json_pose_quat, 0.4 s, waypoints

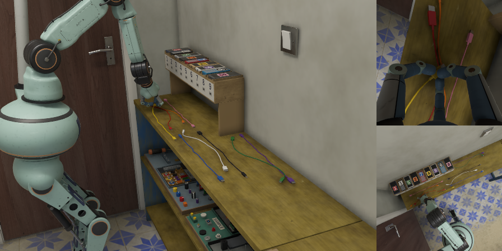R 476 150 788, 37 39 -84, 92 -28 27, 8, tips 0 -16 133, 4 2 131, -14 9 133. Base. Camera -193 -1725 1460, 38 85 -37, 90 -43 -5
{"arm": {"position": [0.476, 0.150, 0.788], "rotation": [0.038, -0.750, -0.599, -0.277], "gripper": 0.008, "thumb": [0.000, -0.016, 0.133], "index": [0.004, 0.002, 0.131], "middle": [-0.014, 0.009, 0.133]}, "base": [0.000, 0.000, 0.000]}

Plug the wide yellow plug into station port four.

{"arm": {"position": [0.504, 0.199, 0.788], "rotation": [-0.023, -0.868, -0.410, -0.279], "gripper": 0.004, "thumb": [0.000, -0.013, 0.131], "middle": [-0.012, 0.006, 0.131]}}
